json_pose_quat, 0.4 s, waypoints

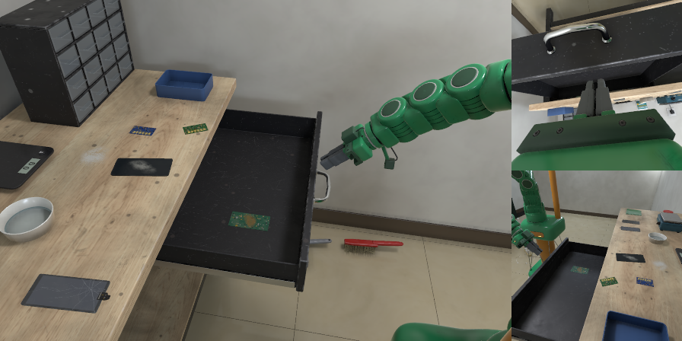R 550 344 165, 0 72 -70, -100 -1 0, 7. Camera -275 389 804, 76 13 -64, 18 -98 1
{"arm": {"position": [0.550, 0.344, 0.165], "rotation": [0.276, -0.654, 0.648, 0.276], "gripper": 0.007}}

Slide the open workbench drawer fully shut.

{"arm": {"position": [0.580, 0.297, 0.109], "rotation": [0.336, -0.625, 0.620, 0.334], "gripper": 0.000}}
